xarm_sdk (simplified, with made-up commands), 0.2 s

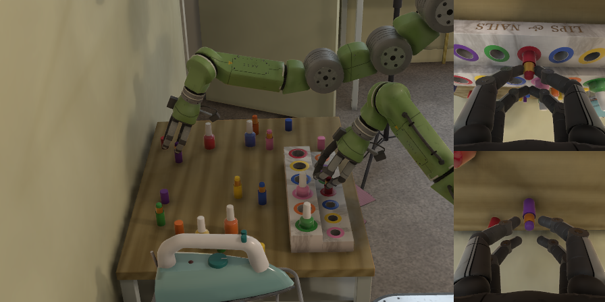R 784 -171 62, 42 1 -91, -2 100 0, 26, tips 18 -21 146, 18 21 146, -18 20 146, -18 -21 146. L 388 39 74, 57 1 -82, -1 100 1, 11, tips 18 12 146, 18 -14 146, -18 -6 144, -18 5 144. Base. Camera 530 1343 946, 6 -85 -52, -100 -4 -5
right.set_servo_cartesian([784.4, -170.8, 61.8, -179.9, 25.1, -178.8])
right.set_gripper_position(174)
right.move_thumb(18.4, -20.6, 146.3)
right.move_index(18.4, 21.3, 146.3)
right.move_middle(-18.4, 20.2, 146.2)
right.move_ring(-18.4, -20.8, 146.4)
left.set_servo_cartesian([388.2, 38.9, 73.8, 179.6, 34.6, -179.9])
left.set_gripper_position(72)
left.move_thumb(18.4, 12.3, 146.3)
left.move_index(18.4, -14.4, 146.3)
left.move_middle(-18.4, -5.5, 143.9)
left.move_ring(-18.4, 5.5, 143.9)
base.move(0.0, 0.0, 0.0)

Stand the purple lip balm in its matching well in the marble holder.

right.set_servo_cartesian([785.0, -170.9, 62.0, -179.9, 25.2, -178.7])
right.set_gripper_position(150)
right.move_thumb(18.4, -17.1, 146.3)
right.move_index(18.4, 17.3, 146.3)
right.move_middle(-18.4, 16.7, 146.2)
right.move_ring(-18.4, -16.8, 146.4)
left.set_servo_cartesian([387.8, 38.6, 73.3, 179.6, 34.5, -179.9])
left.set_gripper_position(0)
left.move_thumb(18.4, 4.3, 142.8)
left.move_index(18.4, -2.4, 141.3)
left.move_middle(-18.4, 1.5, 140.4)
left.move_ring(-18.4, -1.5, 140.4)
base.move(-0.1, 0.2, 0.0)
